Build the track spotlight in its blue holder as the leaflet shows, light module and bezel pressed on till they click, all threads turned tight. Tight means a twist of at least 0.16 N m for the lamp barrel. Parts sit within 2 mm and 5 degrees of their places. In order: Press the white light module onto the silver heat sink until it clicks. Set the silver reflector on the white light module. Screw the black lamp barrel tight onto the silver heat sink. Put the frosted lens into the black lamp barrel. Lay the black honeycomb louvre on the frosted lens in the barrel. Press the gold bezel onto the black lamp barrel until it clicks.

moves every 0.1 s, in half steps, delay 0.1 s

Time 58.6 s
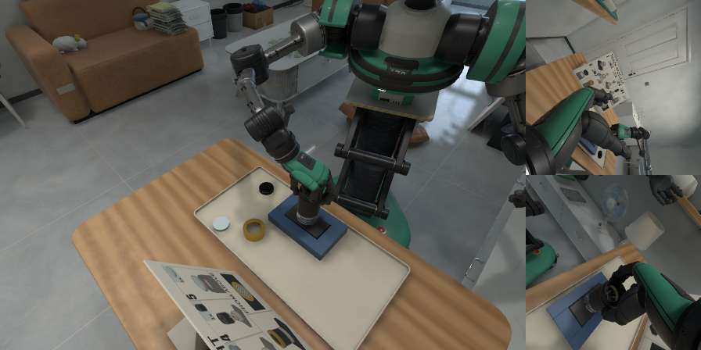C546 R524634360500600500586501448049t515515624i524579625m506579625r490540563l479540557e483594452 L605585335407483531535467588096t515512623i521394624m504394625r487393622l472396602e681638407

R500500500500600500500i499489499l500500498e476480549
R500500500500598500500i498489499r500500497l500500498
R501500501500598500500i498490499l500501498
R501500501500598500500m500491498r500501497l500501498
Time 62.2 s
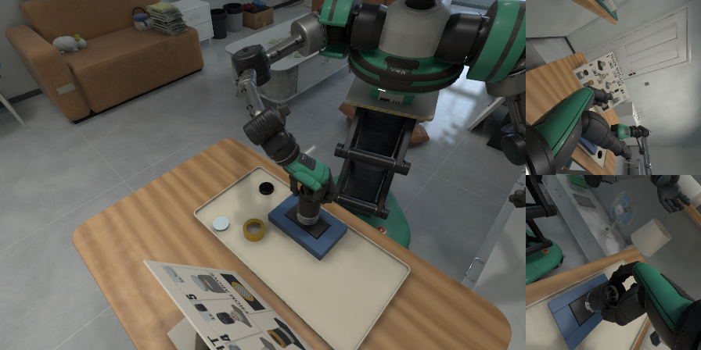C546 R524634360499600500591501458050t515515624i524579625m506579625r490541563l479540557e484593450 L606585335407483531535467588096t515512623i521394624m504394625r487393622l472396602e681638407

R500500500500602500500l500500498
R500500500500600500500r500500497l500500498
R500502500500598500500l500500498e492502523
R500502500500598500500r500501497l500501498
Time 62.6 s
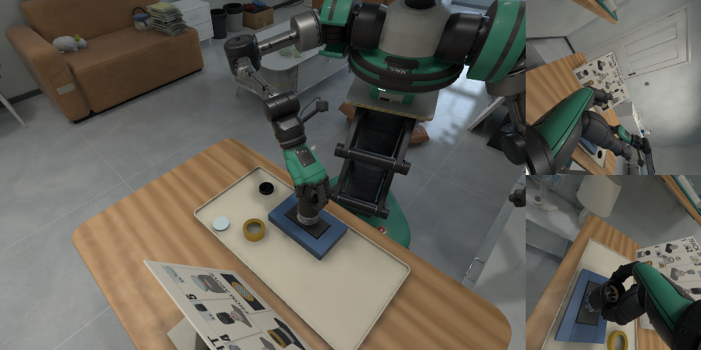C546 R524634360500600501539501408049t515514624i524579625m507579625r490540560l479540555e480591459 L606585335407483531535467588096t515512623i521394624m504394625r487393622l472396602e680638407

R500502500501600501500
R500502500501602501500r500501498l500501498
R500502500500602503500
R500502500501602501500t502518497r500501498l500501498e536506430
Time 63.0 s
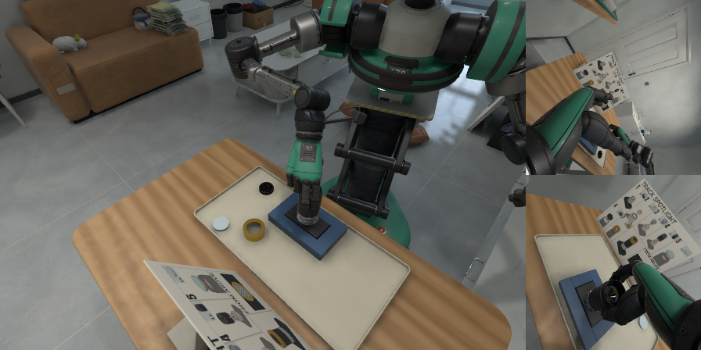C546 R524634360501600500466500406049t515514624i524578625m507578625r490541558l478541552e483593452 L606585335407483531535467588096t515512623i521394624m504394625r487393622l472396602e680638407

R501502499501604501500
R501502499503596503500e551504422
R501502501503560503500
R501502501503524503500
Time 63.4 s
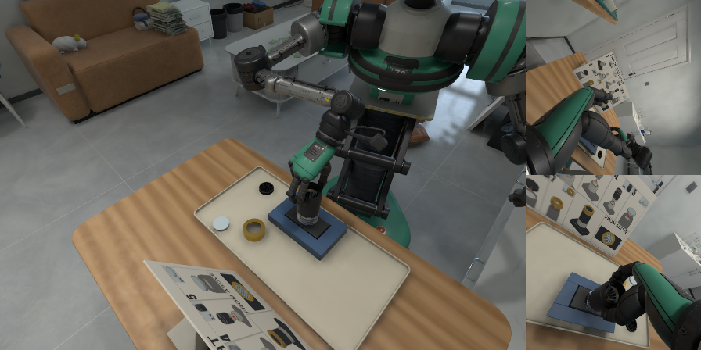C546 R524634360500600499414500450049t514514624i524578625m506578625r490542556l478542551e491594439 L606585335407483531535467588096t515512623i521394624m504394625r487393622l472396602e680638407

hold
Rt504519497i499492499r499501500
Rt503514499i499494500m500494499
R500502500501502499500t501505500i500498500m500498500r500501500
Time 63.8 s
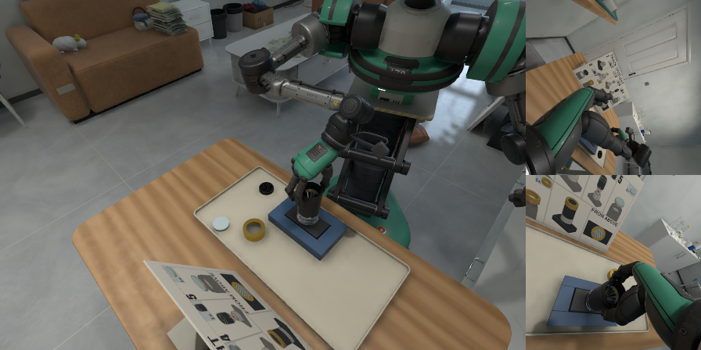C546 R524634360499600500411499454049t515514624i524578625m506578625r490543556l478542551e492594438 L606585335406483531535467588096t515512623i521394624m504394625r487393622l472396602e680638407

Rt499499500i500501500m500501500r501499500
R500500500500504500500t499499500m500501500
R500500500500498500500t500498500i500502500m500502500
R500500500500460500500t500498500i500502500m500502500
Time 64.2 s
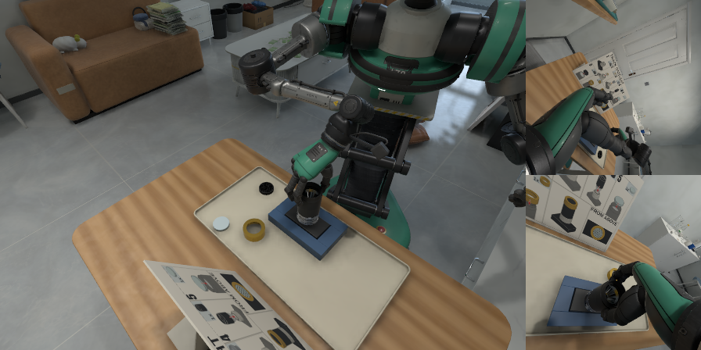C546 R524634360500600500410500456053t514512624i524580625m506580625r491542556l478542551e492594438 L606585335406483531535467588096t515512623i521394624m504394625r487393622l472396602e680638407

R500498500500418500500t500495500i500505500m500505500r500500501l500499501
R499496501499398499500t501497500m500505500r500498503e449484575
R499496501499394499500r499499506l501498505
R500498500499394499500r499499504l501499504
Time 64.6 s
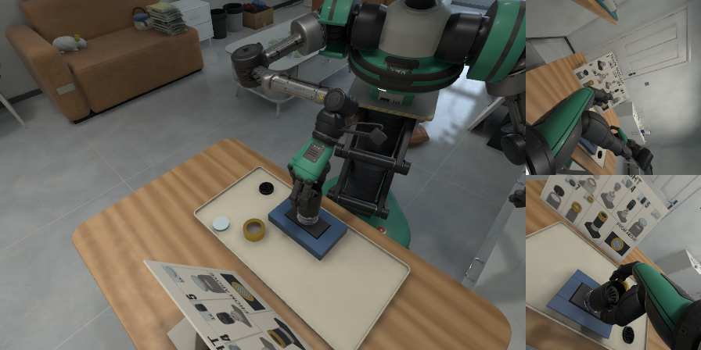C546 R524634360500600501450500413062t514508624i524584625m506585625r491541558l478541552e483592451 L605585335407483531535467588096t515512623i521394624m504394625r487393622l472396602e681638407

R500498500499394499500r500500503l501498504
R500498500497398497500i499501500r500500502l501498503e484490537
R499496499497402497500r500500502
R499496499497404497500r500500502l500500502
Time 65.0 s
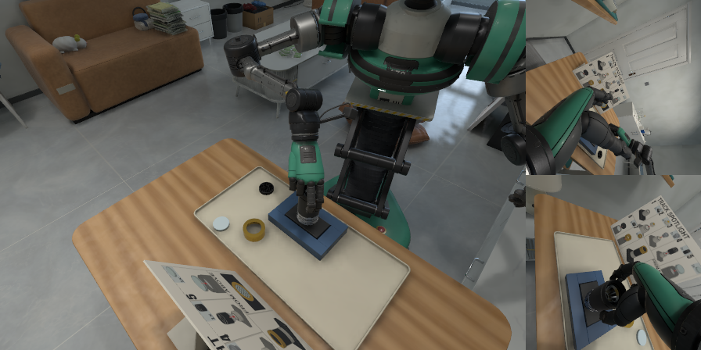C546 R524634360499600501524501403063t515508624i524585625m506586625r490540563l479538557e480590459 L606585335406483531535467588096t515512623i521394624m504394625r487393622l472396602e681638407

R499496499497404497500r500500502
R500498500500402497500r500500502
R501498499500398497500i500499500r500500502l500501501
R501498499500396497500t500505500i500494500m500495500
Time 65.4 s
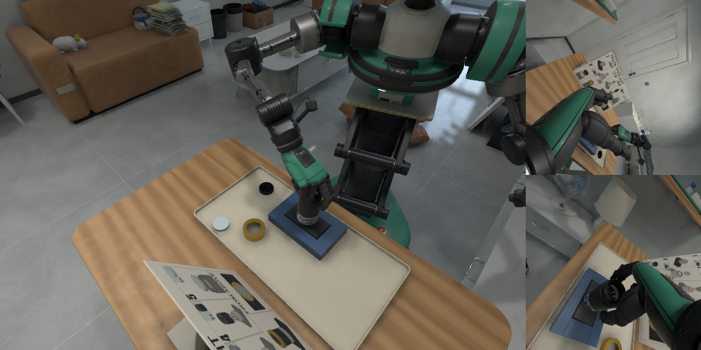C546 R524634360499600501582501443063t515508624i523585625m506586625r490540565l479538558e484593450 L605585335406483531535467588096t515512623i521394624m504394625r487393622l472396602e681638407

R503498500499396499500e551494416
R503498500499422499500t500505500i500495500m500495500
Rt500504500i500501500m500495500
Rt500504500m500495500
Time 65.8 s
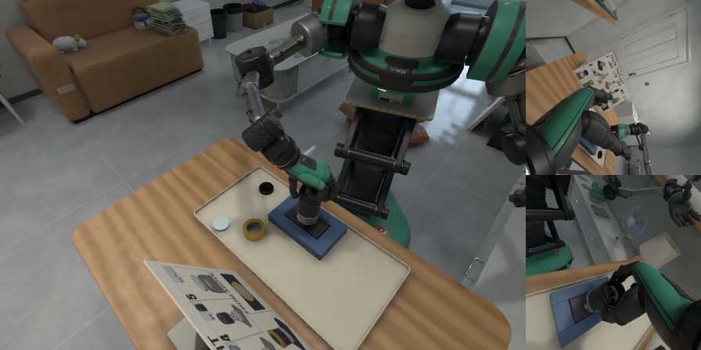C546 R524634359500600499600500502053t515512624i523581625m506580625r490540566l479539559e492592438 L606585334406483531535467588096t515512623i521394624m504394625r487393622l472396602e680637407

R499500501501504501500t500499500m500499500
R499500501501532501500t501505499i500496500m500497499r500500499
R499502501501570501500t501512499i500492500m500494499r500500497l500500498
R499502501500594500500t502518497i500490499m500491498l501500497e452500578
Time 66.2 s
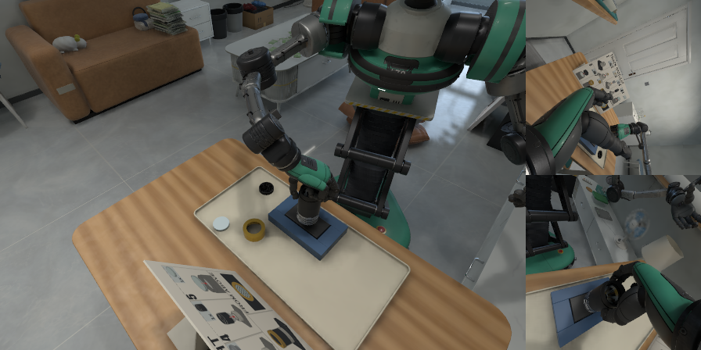C546 R524634359499600500599501486052t515513624i523581625m506579625r490540566l479539559e488593443 L606586334407483531535467588096t515512623i521394624m504394625r487393622l472396602e680638407

R499500501500602500500t501517498r500500497
R499500501500602500500t502518498i499491499m499490498r500500497l501501497
R499500501500600500500r500500497
R501500501500600500500r500500497l500500498
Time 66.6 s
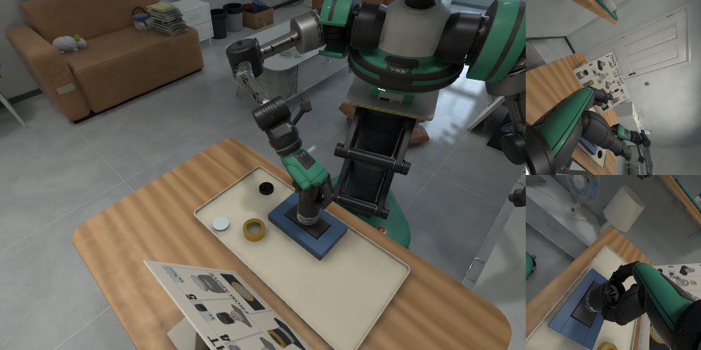C546 R524634360499600501564501423049t515515624i524579625m506579625r490540562l479540555e480591457 L606585335407483531535467588096t515512623i521394624m504394625r487393622l472396602e680638407

R501502501500598500500i499490499m500490498r500500497l500500498e495506514
R501502501500598500500
R501502501500602500500i499491499r500501497l500501498
R503502500500602503500
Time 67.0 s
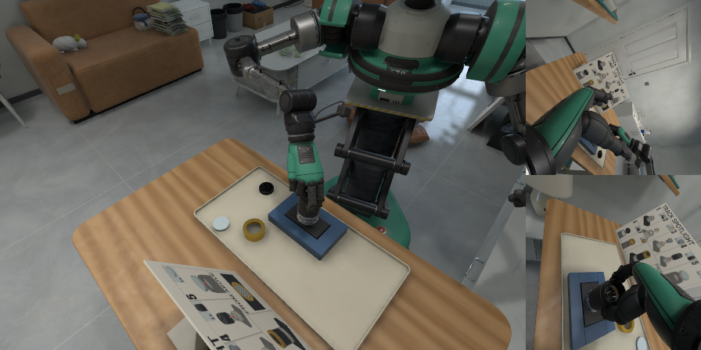C546 R524634360501600501496501400049t515514625i524579625m506578625r491540559l479540553e481592457 L605585335407483531535467588096t515512623i521394624m504394625r487393622l472396602e681638407

R501502499501602501500
R501502499501604501500m500491498r499501499l500501499e540502425
R501502499503604503500
R503502500503584503500t501510499i500496500m500495499r500501500
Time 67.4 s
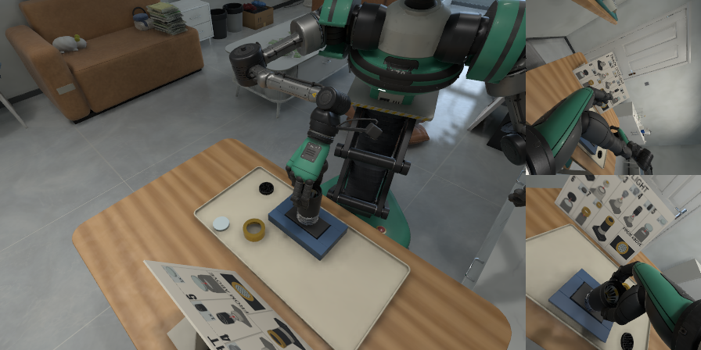C546 R524634360501600499428500430049t515514625i523579625m506578625r490541557l478541551e489594442 L606585335407483531535467588096t515512623i521394624m504394625r487393622l472396602e680638407

R503502500501546501500t500501500i500499500m500499500r501499500l500499501
R500500500501518501500t501499500i500501500m500501500
R500500500501506501500t501499500i500502500m500501500
R500500500501484501500t501499500i500503500m500502500e490490507
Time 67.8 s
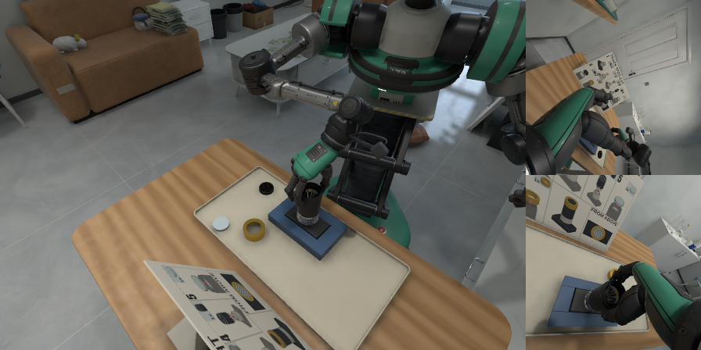C546 R524634360500600499410500456053t514512625i524579625m506579625r491541557l478541552e492595437 L605585335406483531535467588096t515512623i521394624m504394625r487393622l472396602e680638407

R501498499500442500500t501498500i500503500m500503500
R500498500500408497500t501495500i500504500m500506500r499500503l500500502
R497498503499396499500t501496500m500505500r499499504l501498503e452486578
R497498503499394499500t500498500m500503500r499500507l501499505
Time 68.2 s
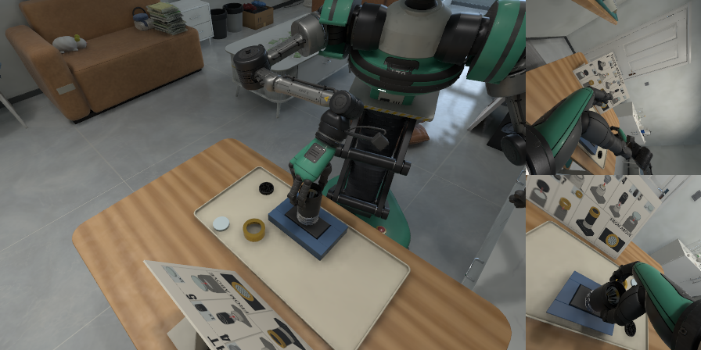C546 R524634359500600501440501420060t515508625i524584625m506584625r490540558l478540553e484592449 L606585334407483531535467588096t515512623i521394624m504394625r487393622l472396602e681638406

R501498501499394499500i500501500r500500505l500500503
R501498501499396499500t500501500l500500503
R499498499499400499500r500500502
R499498499497402497500r500500502l500500502
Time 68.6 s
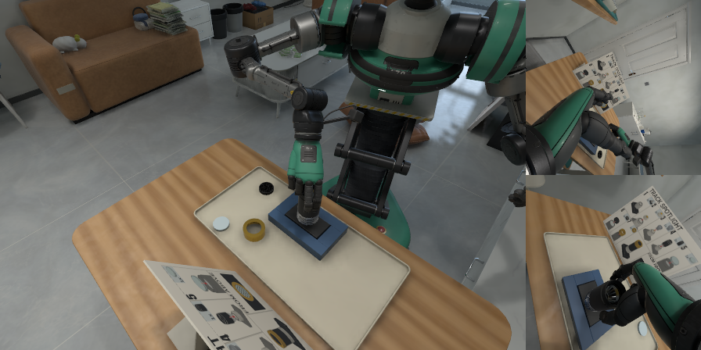C546 R524634360499600501513501401062t515508625i524585625m506585625r490540564l478539558e480591458 L606585335406483531535467588096t515512623i521394624m504394625r487393622l472396602e681638407

R499498499497404497500
R500498500497404497500e513506468
R501498499500400497500l501500501
R501498499500396497500t500502500i500497500m500497500
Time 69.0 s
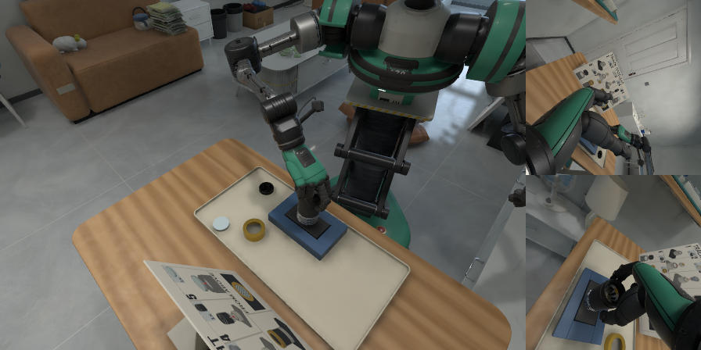C546 R524634360499600500575501433062t515508625i524585625m506585625r490540566l478539559e482592453 L605585335406483531535467588096t515512623i521394624m504394625r487393622l472396602e681638407

R503500500500394497500t500504500i500495500m500495500
R503500500499402499500t500504500i500495500
R503498500500440500500t500504500i500495500m500495500
Rt500504500i501500500m500495500
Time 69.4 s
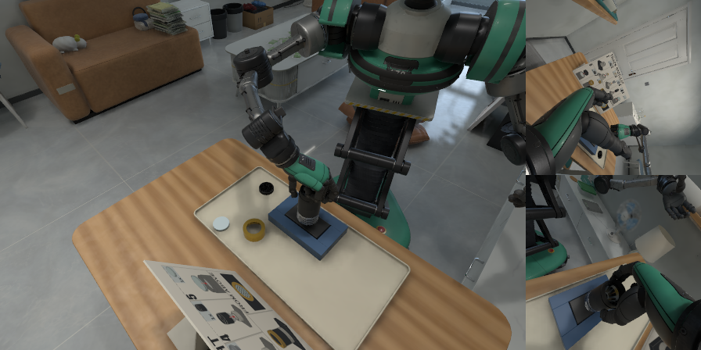C546 R524634359500600499600500499054t515512625i524581625m506581625r490540566l479539560e491593438 L606586334406483531535467588096t515512623i521394624m504394625r487393622l472396602e681638407

R500500503500500500500t500504500i500501500m500495500
R499500501500512500500t500502500i500498500m500499500e490496510
R499502501501546501500t501509499i499494500m500496499r500500498l500500498
R497502500501582501500t502515498i499491499m500493498r500500497
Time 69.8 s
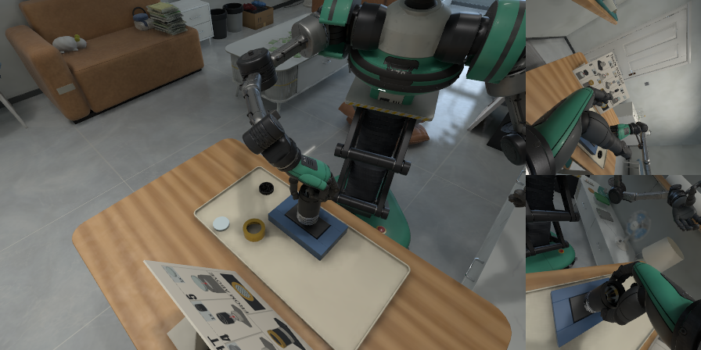C546 R524634359500600500600500495052t515513625i524580625m506579625r490540566l479539560e489593441 L606585335407483531535467588096t515512623i521394624m504394625r487393622l472396602e680638407

R497502503500600500500t502517498m500492498l501500497
R497500503500602500500t502518497i499490499m500490498r500500497e460488575
R499500501500602500500r500500497l501500498
R500500500500600500500i499489499l500500498
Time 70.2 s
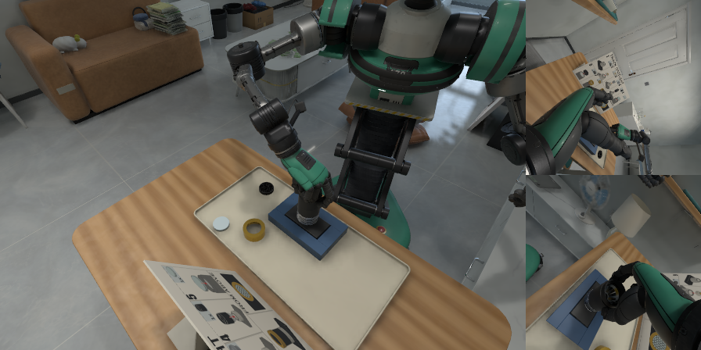C546 R524634360499600501572501431049t515515624i524579625m506578625r490540562l479539557e481591456 L606585335407483531535467588096t515512623i521394624m504394625r487393622l472396602e681638407

R501502501500598500500r500500497l500500498e491502527
R500502503500598500500
R501502501500600500500r500501497l500501498
R501502501501602501500
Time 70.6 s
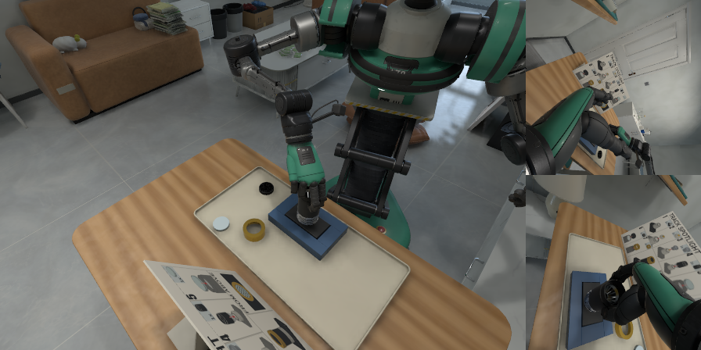C546 R524634360500600500507500400049t515514624i524579625m507578625r490540559l479540554e480592458 L606585335407483531535467588096t515512623i521394624m504394625r487393622l472396602e680638407

R501502501501602501500
R503502500501604501500r499501498l500501498e535508431
R503502500501604501500
R503502500503600503500e551506422
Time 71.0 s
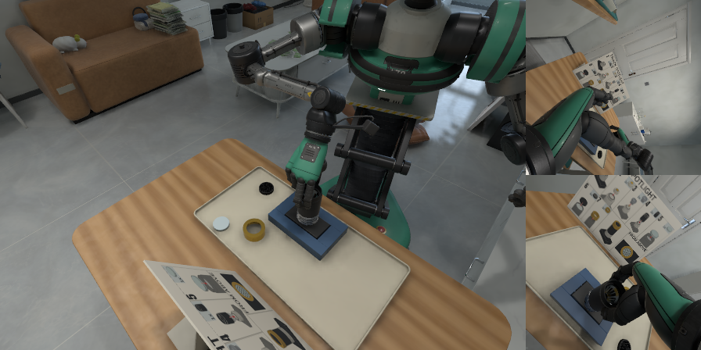C546 R524634360501600499437500423049t515514624i524578626m506577625r490541557l478541552e487594445 L605585335407483531535467588096t515512623i521394624m504394625r487393622l472396602e680638407

R503502500503568503500i499491499r500502499
R501502499501530501500
hold
hold
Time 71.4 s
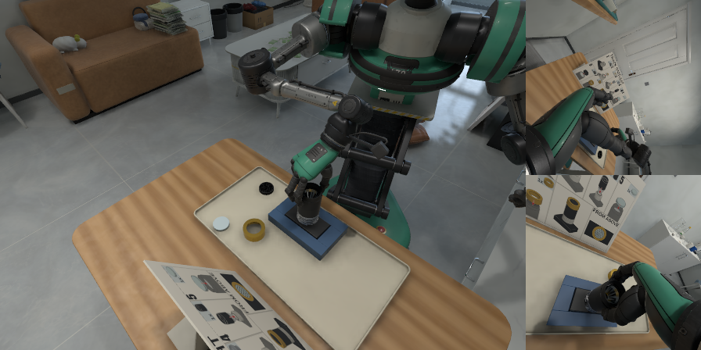C546 R524634360500600499411500454049t514514624i524578626m506577625r490543556l478541551e492594438 L606585335407483531535467588096t515512623i521394624m504394625r487393622l472396602e680637407

R500502500503502500500t503516498i499493499m500493499
Rt501507500i499497500m500497500
R501500499500504500500t499500500i500501500m500501500
R501500499500498500500t500499500i500501500m500501500
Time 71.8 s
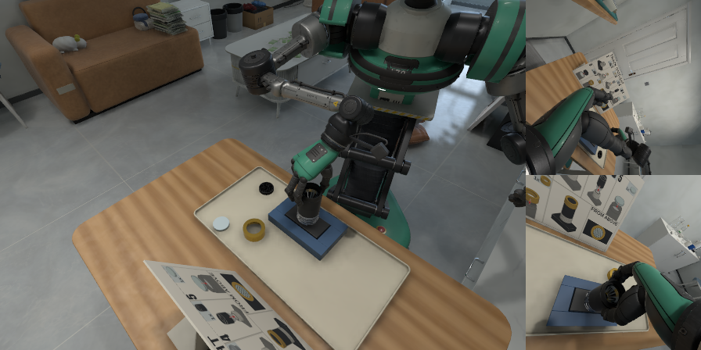C546 R524634360500600500411500455050t514513624i524578626m506578625r490543556l478541551e492594438 L606585335407483531535467588096t515512623i521394624m504394625r487393622l472396602e680637407

R500500500501464499500t500499500i500502500m500502500
R500500500501426499500t501498500i500502500m500502500
R499498501499406499500t500496500i500505500m500505500e450484571
R499496501499402499500t501496500i500505500m500505500r500499502l501498503
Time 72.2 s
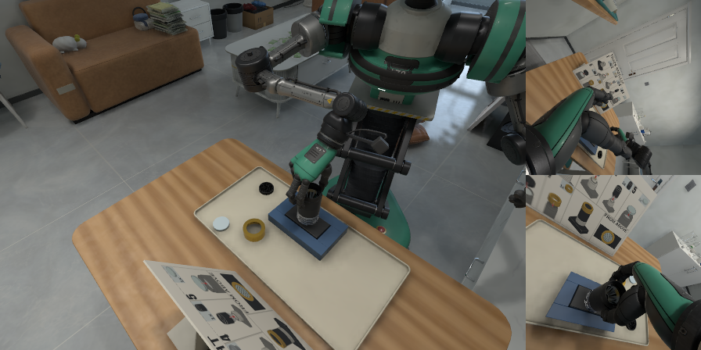C546 R524634359500600501432501427055t514511624i524581626m506580625r490543556l478541551e486593447 L606585334407483531535467588096t515512623i521394624m504394625r487393622l472396602e680638407

R499496501499402499500t501498500r500498506l500498505
R500498500499402499500r500498505l500498504
R500498500497402497500r500497504
R499498499497402497500r500498503l501500502e489492526
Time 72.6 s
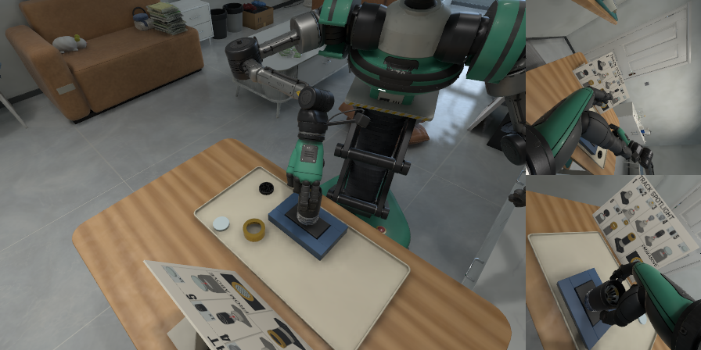C546 R524634360499600501497501400062t515508624i524585626m506585625r490541561l478539556e480592458 L606585335406483531535467588096t515512623i521394624m504394625r487393622l472396602e681638407

R499498499497402497500r500499503
R499496499497402497500t500503500i500498500m500497500r500501504l501500504
R500498500499402499500t500505500i500495500m500495500
R500498500499408499500t500505500m500495500l500500502
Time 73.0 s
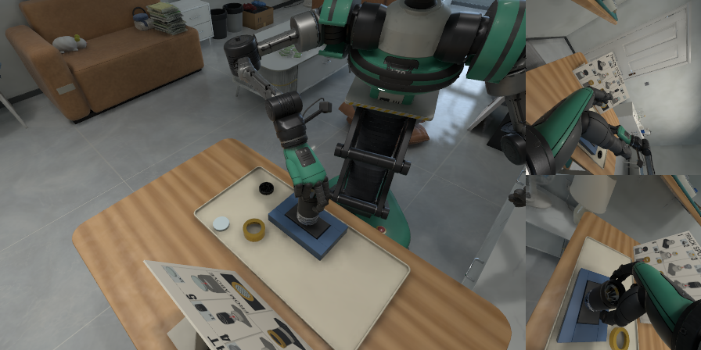C546 R524634360499600500564501423060t515509624i524584626m506583625r490540565l479539559e481592455 L606585335406483531535467588096t515512623i521394624m504394625r487393622l472396602e680638407

R503498500500444497500t500505500i500495500m500495500
Rt500504500i499500500m500501500
R499500501500502500500t500501500i500499500m500499500
R499500501500510500500t501511499i500495499m500495499r500500498l500500499
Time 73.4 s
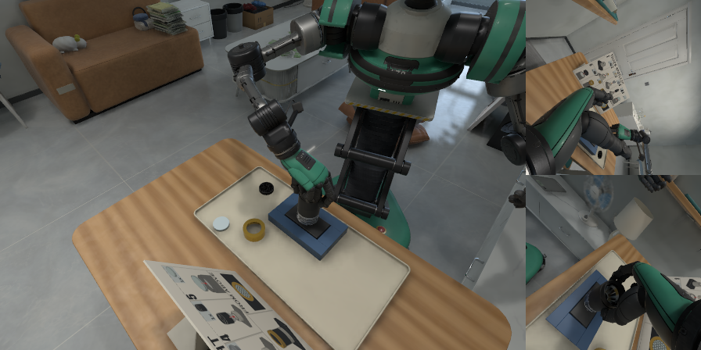C546 R524634360500600500586500448053t515513624i524581626m506581625r490540566l479539560e483593451 L606586334406483531535467588096t515512623i521394624m504394625r487393622l472396602e680638407

R500502500500536500500t501521496i499488498m500488497r500500497l501500497
R500504500500564500500t502528494i499485498m500485496
R499504501500578500500r500500497l501501497e480482539
R500504500500580500500t503529494i498484498m499485497r500500497l501500497
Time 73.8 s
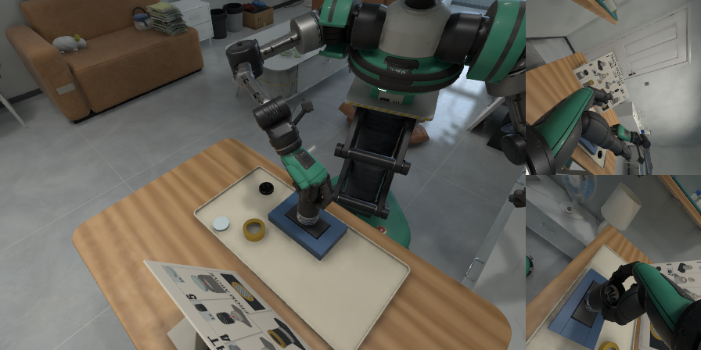C546 R524634360500600500564500423049t514515624i524579625m507579625r490540563l479539557e480592457 L606585335407483531535467588096t515512623i521394624m504394625r487393622l472396602e680638407

R500504500500580500500r500500497
R500504500500574500500r500500497l500500498
R500504500500546500500
R500504500501518501500t504530493r500501497l500500498
